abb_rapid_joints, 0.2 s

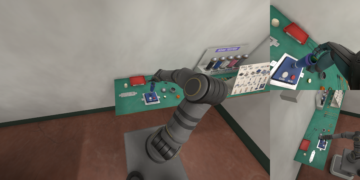R joints 59 25 49 115 120 -20 -133, 513 -112 981, -2 -3 -100, 97 -24 -1, 46, tips 12 10 104, 21 68 105, 6 68 105. Torso joints 590. Base. Camera 14 144 1557, 62 -12 -78, -18 -98 0
MoveAbsJ [58.6,24.6,49.4,114.7,120.2,-20.1,-132.7], vmax, fine, tool0;
g_MoveTo 45.9;
Set_thumb [11.5,9.6,104.5];
Set_index [20.7,67.9,105.3];
Set_middle [5.6,68.2,105.5];
Set_torso [590.5];
Set_base [0.0,0.0,0.0];

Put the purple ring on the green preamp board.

g_MoveTo 51.2;
Set_thumb [12.5,7.1,104.5];
Set_index [19.7,70.7,105.4];
Set_middle [5.7,70.9,105.5];
Set_base [0.0,-0.1,0.0];
